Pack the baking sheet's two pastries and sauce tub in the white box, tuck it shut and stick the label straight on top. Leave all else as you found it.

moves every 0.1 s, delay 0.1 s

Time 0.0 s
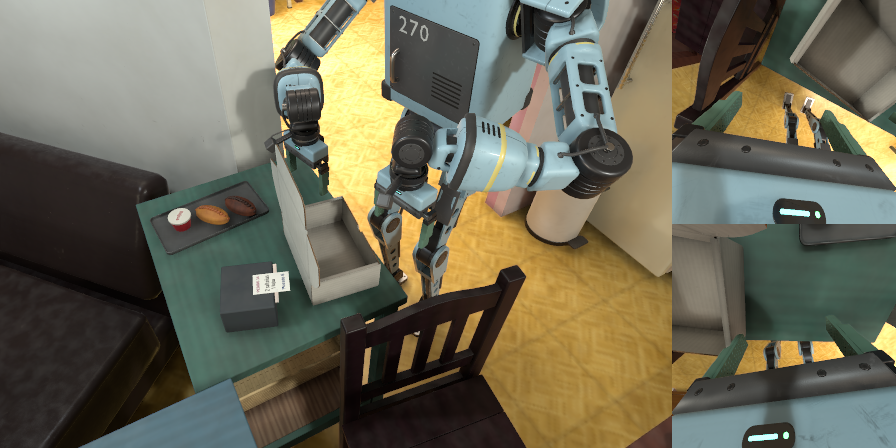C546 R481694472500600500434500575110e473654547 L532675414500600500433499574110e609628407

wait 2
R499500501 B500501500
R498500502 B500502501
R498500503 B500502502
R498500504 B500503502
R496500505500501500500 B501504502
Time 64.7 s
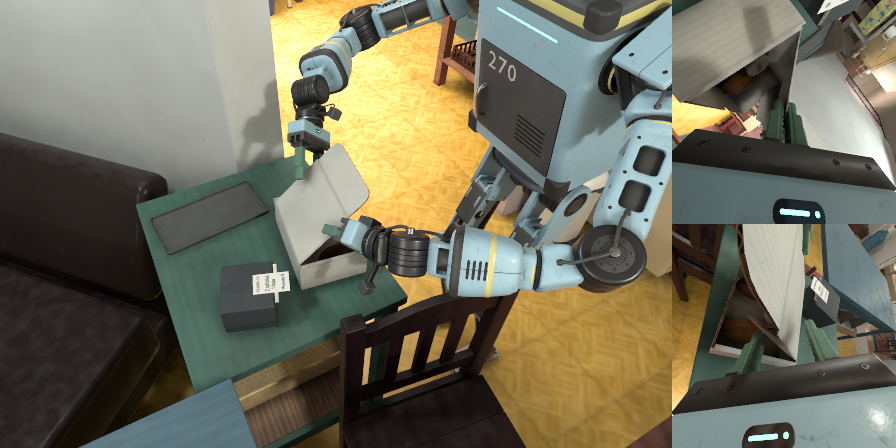C546 R483678457498559419446431451064e517639570 L495678418433539564436426479005e606645368

R493466515504505494500
R492466503505507491500
R494467488507509489500
R497470476508510488500
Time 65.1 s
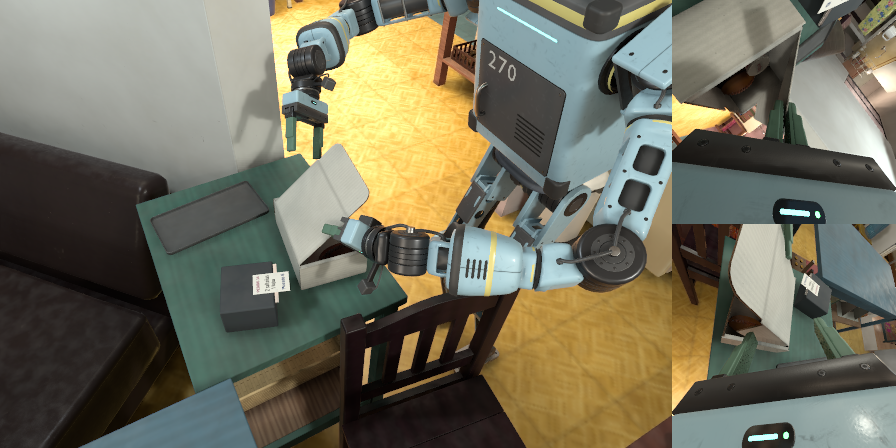C546 R481664463498563422437439452079e515632575 L495678418433539563437426479005e606644368

R504477467508511488500e484482463
R511484461508511488500e486484458
R518491458508511488500e490488454
R524496458508510488500e494491454
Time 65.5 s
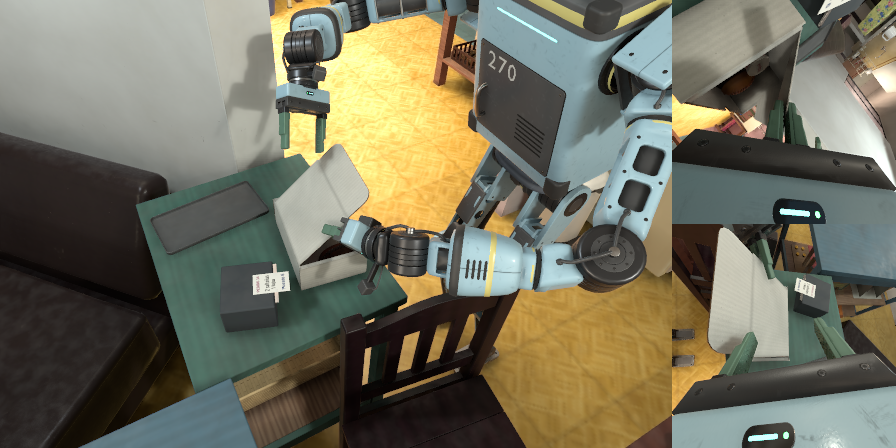C546 R482654450499572431420457457079e508624560 L495678418433539563436426479005e606645368

R527501464507509489500e497494461
R529507472506508491500
R526512484505506492500
R522515493503504494500
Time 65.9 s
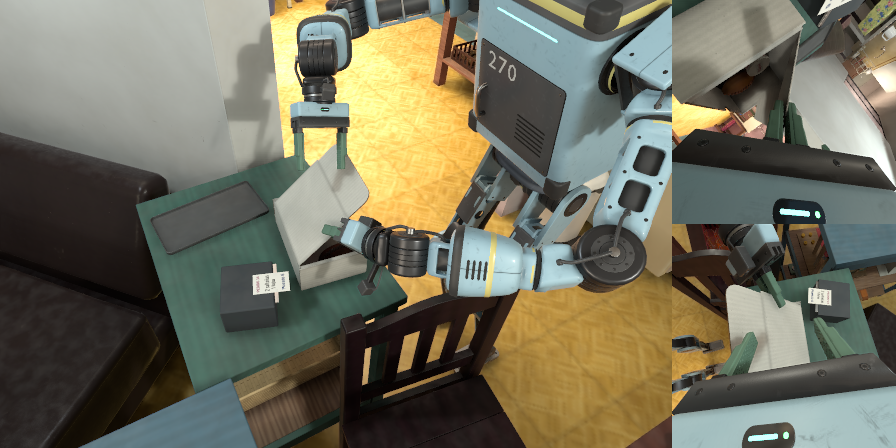C546 R493654434502579439409476465079e507622542 L494678418433539563437426479005e606645368

R517520500502502494500
R514523502502500494503
R510526502502500494500
R506527501502500495494 L498498499
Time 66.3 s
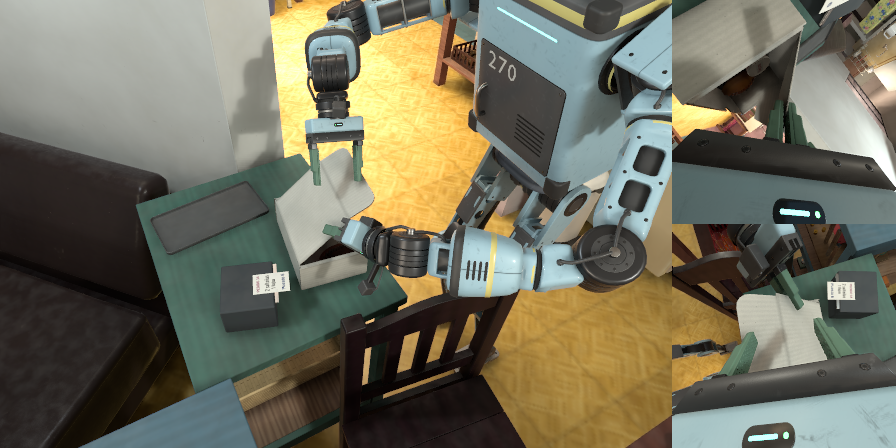C546 R501662433508581442406486468080e508625540 L495679418434539564437425480005e606645368

R503526500
R498523499499499501477
R495520498497499506500
R491514498496500512481
